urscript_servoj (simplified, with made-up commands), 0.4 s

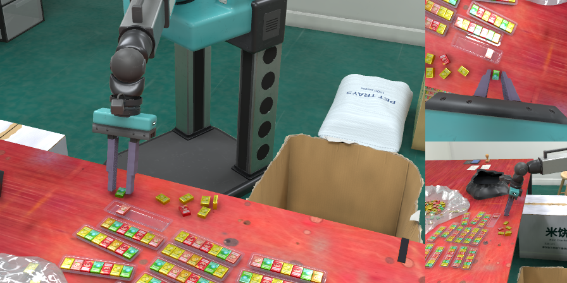R joints -44 86 157 -3 -67 10, 608 519 21, 27 19 -94, 57 -82 0, 30. Torso joints 543. Camera 1185 1453 833, -57 -62 -54, -75 66 2
servoj([-0.7682, 1.5030, 0.157, -0.0576, -1.1733, 0.1794])
rq_move(195)
set_torso([0.543])

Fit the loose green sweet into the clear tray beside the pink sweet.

servoj([-0.7683, 1.4962, 0.158, -0.0571, -1.1673, 0.1784])
rq_move(223)
